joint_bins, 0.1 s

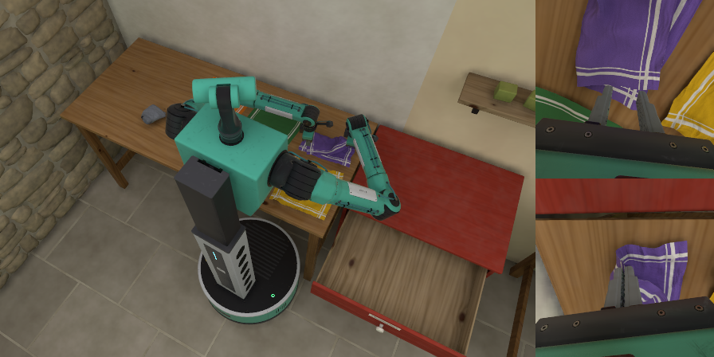R joints 36 44 -46 105 47 -86 122, 588 -267 885, 25 5 -97, -95 -19 -26, 2. L joints 62 8 -88 90 55 -88 9, 522 -71 857, 11 3 -99, -95 -29 -12, 34. Torso joints 717. Base. Camera -536 -533 2385, 43 29 -85, 51 -86 -4

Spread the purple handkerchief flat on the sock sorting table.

128 128 128 128 128 128 128 11 125 127 130 125 132 129 129 97 128 128 128 128
